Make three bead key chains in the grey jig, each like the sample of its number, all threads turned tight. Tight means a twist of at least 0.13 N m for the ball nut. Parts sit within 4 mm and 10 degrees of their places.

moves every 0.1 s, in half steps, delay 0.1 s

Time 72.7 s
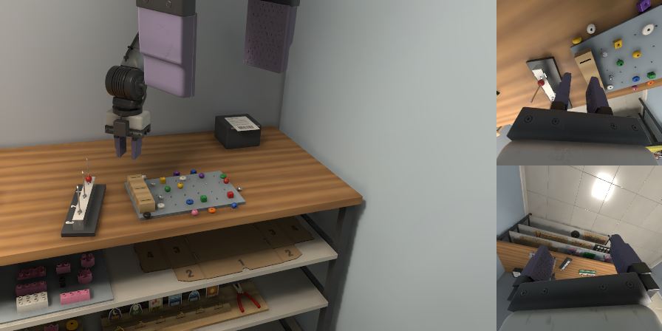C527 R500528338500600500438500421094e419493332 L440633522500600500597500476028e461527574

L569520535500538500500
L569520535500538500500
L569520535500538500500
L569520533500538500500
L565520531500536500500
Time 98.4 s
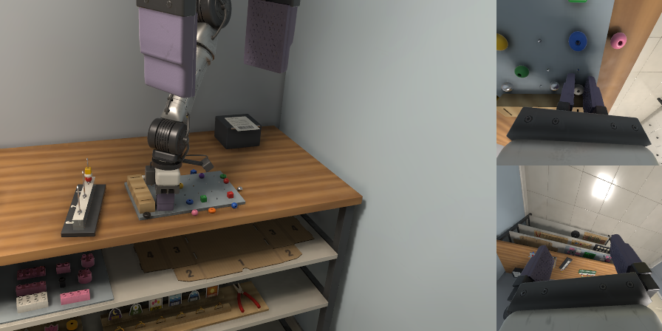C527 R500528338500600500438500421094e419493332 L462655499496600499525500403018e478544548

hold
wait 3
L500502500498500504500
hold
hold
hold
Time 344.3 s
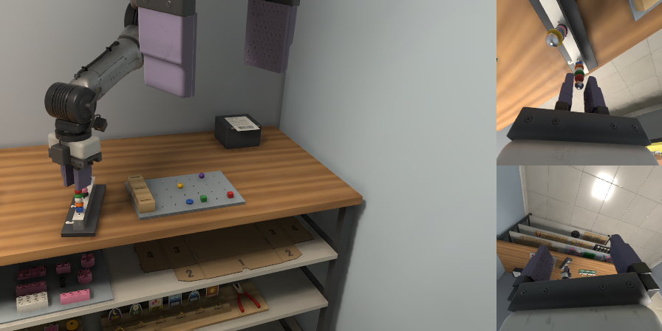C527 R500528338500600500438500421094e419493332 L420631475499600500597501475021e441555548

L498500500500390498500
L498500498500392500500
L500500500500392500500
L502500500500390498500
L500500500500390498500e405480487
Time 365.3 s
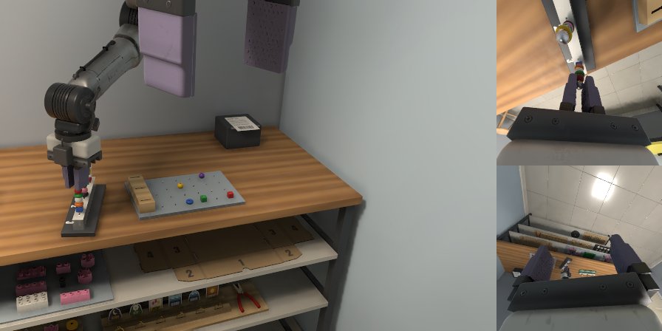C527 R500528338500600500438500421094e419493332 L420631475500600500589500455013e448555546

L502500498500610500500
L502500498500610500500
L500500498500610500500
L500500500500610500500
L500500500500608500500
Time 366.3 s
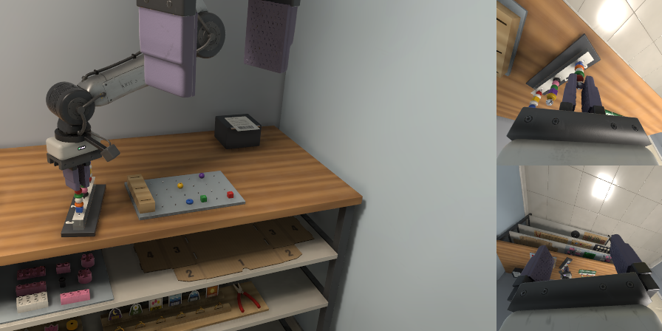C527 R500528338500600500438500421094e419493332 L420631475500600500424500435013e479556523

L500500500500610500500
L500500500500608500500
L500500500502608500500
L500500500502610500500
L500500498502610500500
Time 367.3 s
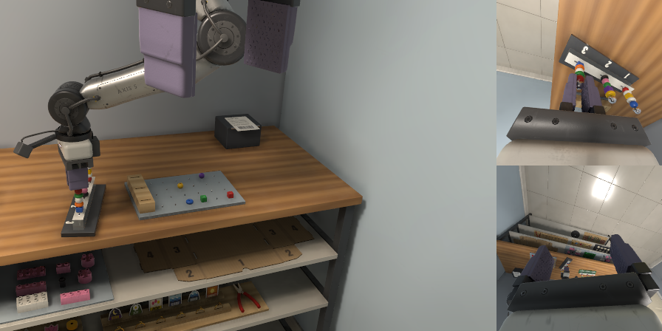C527 R500528338500600500438500421094e419493332 L420631475500600500462500592013e493549483

hold
L500500500500500500500
L500500500500500500510
L500500500500500500508
hold
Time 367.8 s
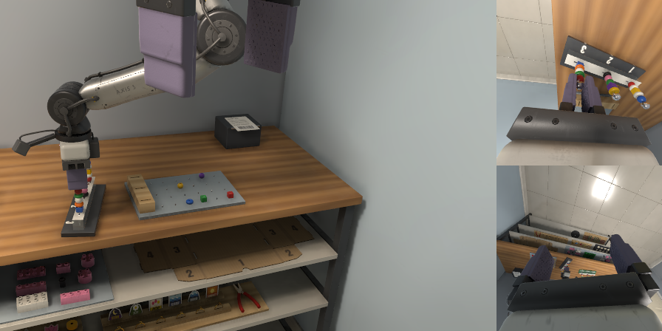C527 R500528338500600500438500421094e419493332 L420631475500600500463500593017e493549483

hold
L500500500500484500500
L500500500500444500500
L500500502500408500500
L498500502500392500500
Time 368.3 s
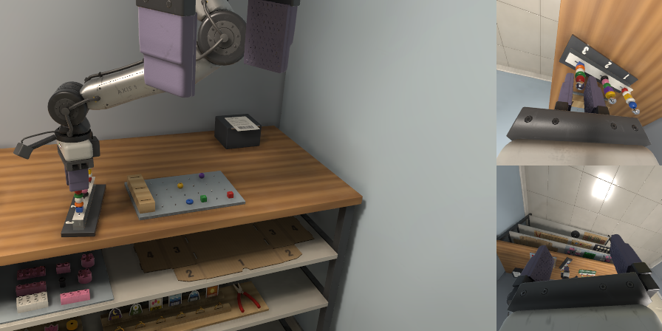C527 R500528338500600500438500421094e419493332 L420631475500600500434500575021e492551492

L498500500500390500500
L500500498500390500500
L500500500498390500500
L500500500498390500500
L500500500500392500500
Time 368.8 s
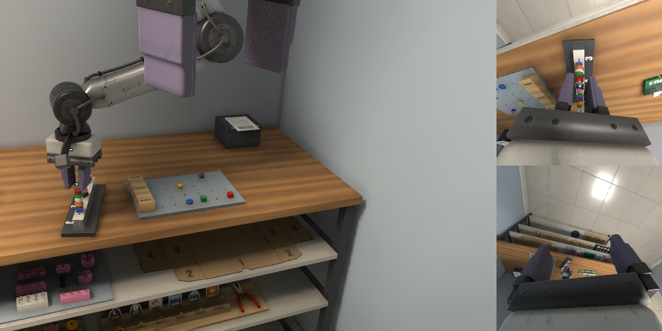C527 R500528338500600500438500421094e419493332 L420631475500600500401500486021e485555514

L500500500500392500500
L500500500500390500500
L498500502500390500500
L500500500500390500500
L500500500500390498500
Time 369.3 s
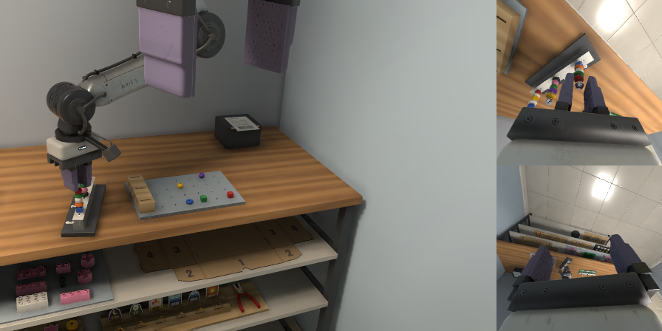C527 R500528338500600500438500421094e419493332 L420631475499600500457500410021e473556530

L500500500500390498500
L498500500500392500500
L500500500498392500500
L500500498498390500500
L500500500500390500500
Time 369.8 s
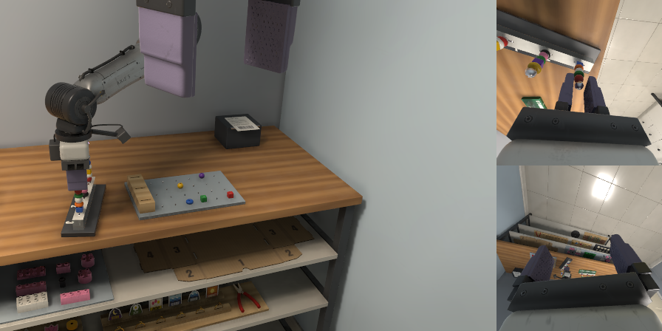C527 R500528338500600500438500421094e419493332 L420631475500600500551500414021e457556542

L500500500500390500500
L500500500500390500500
L498500498500390500500
L498500498500392500500
L500500500500392500500
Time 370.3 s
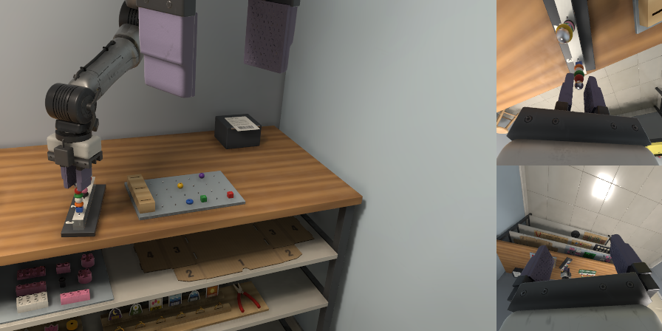C527 R500528338500600500438500421094e419493332 L420631475499600500600501494021e438554549

L500500502500406500500
L500500500500446498500
hold
hold
hold
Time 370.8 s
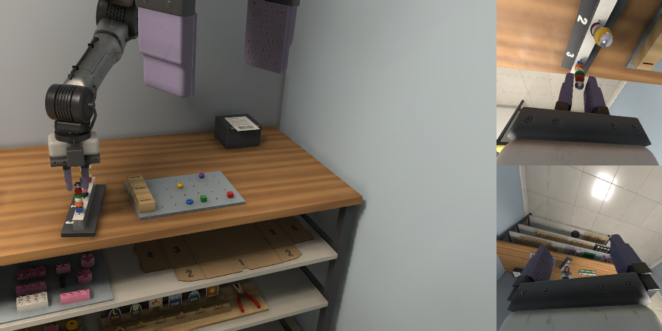C527 R500528338500600500438500421094e419493332 L420631475500600499593500537021e427553550

L500498500500500500479
hold
L500500500
hold
hold
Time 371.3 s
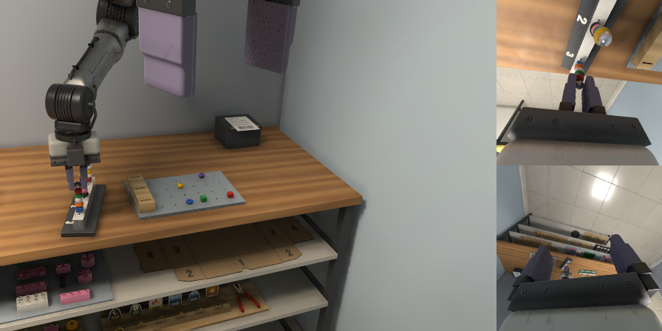C527 R500528338500600500438500421094e419493332 L420631475500600500593500537013e427553550

hold
L500500500500514500500
L500500500500544500500
L500500500500572500500
L500500500500584502500
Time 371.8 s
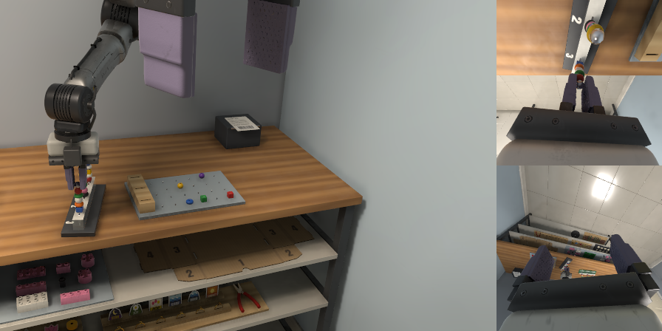C527 R500528338500600500438500421094e419493332 L420631475501600499599499510013e433554550

L500500500502586500500
L500500500502586500500
L500500500500580500500
L500500500500566500500
L500500500500552500500
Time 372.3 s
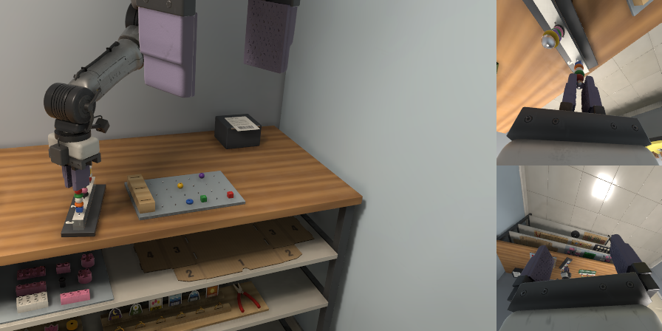C527 R500528338500600500438500421094e419493332 L420631475500600500582500442013e448555546

L500500500500544500500
L500500500500542500500
L500500500500544500500
L500500500500544500500
L502500500500544500500
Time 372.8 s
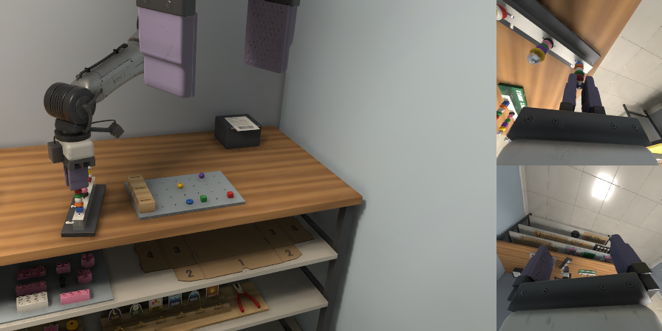C527 R500528338500600500438500421094e419493332 L420631475500600500554500416013e456556543

L500500500500538500500
L500500500500524500500
hold
hold
L500500500500502500537
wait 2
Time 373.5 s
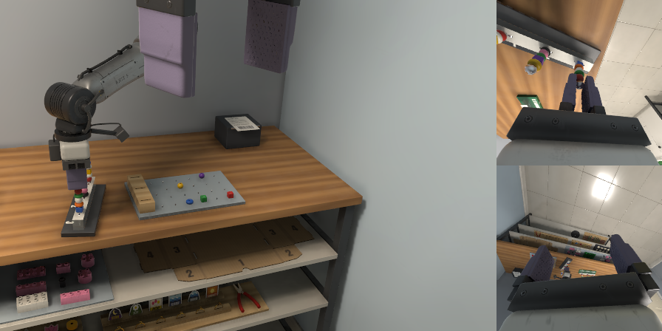C527 R500528338500600500438500421094e419493332 L420631475500600500538500408013e459556541

hold
hold
hold
hold
hold
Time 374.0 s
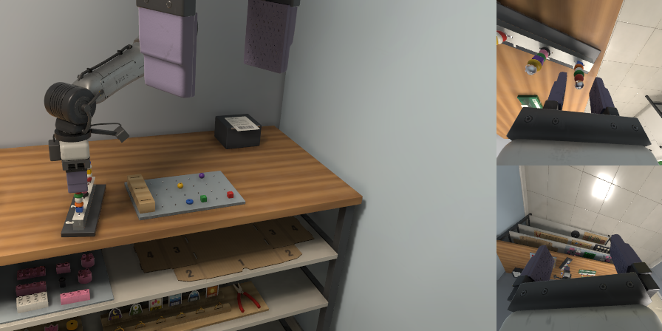C527 R500528338500600500438500421094e419493332 L420631475500600500538500407049e459556541

L502498500
L504480502e512496503
L506456504500502502500
L525440514497508508500
L544438527495514516500
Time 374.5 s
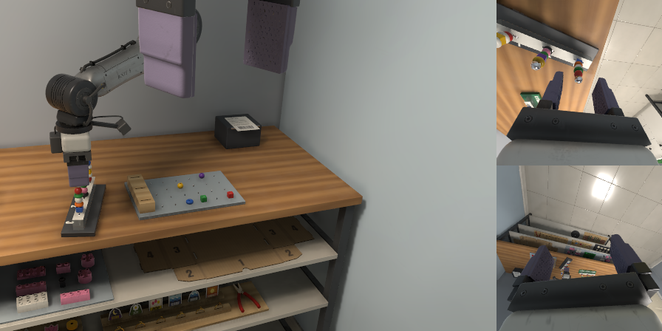C527 R500528338500600500438500421094e419493332 L422624476497600499536500407050e463553544

L563444535494518521500
L569448537494520523500
L563454533494520523500
L556458530496518520500
L544468525497514516500
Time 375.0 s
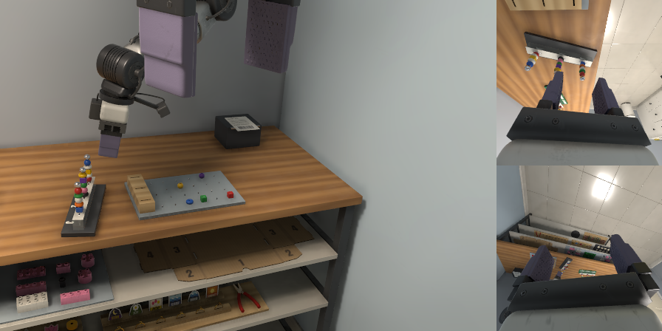C527 R500528338500600500438500421094e419493332 L438610485479598496519500402050e484536554

L531476518497510512500
L517486511
hold
hold
hold
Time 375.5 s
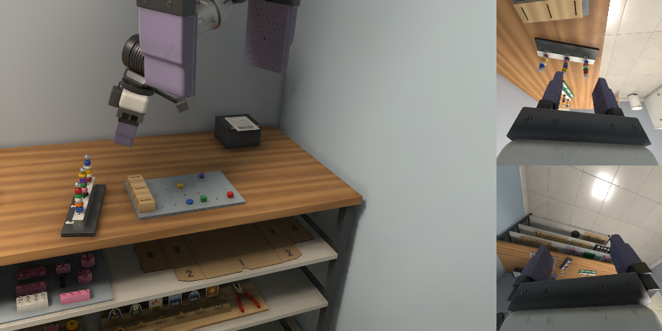C527 R500528338500600500438500421094e419493332 L442607487473596496515500401050e489530556

hold
hold
hold
hold
hold
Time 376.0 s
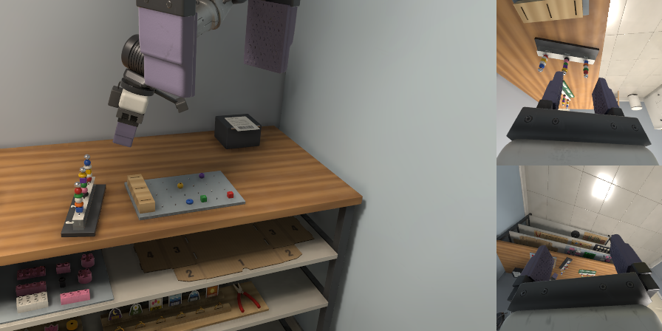C527 R500528338500600500438500421094e419493332 L442607487473596496515500401050e489530556

hold
hold
hold
hold
hold
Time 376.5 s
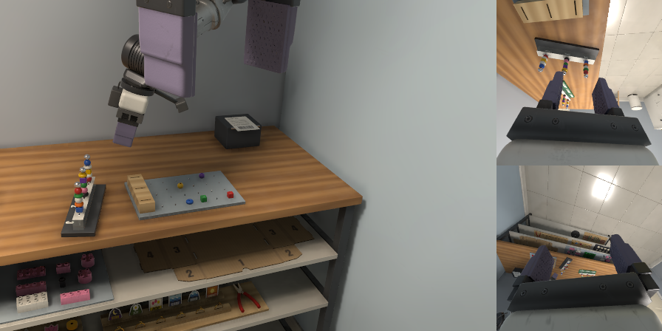C527 R500528338500600500438500421094e419493332 L442607487473596496515500401050e489530556

done
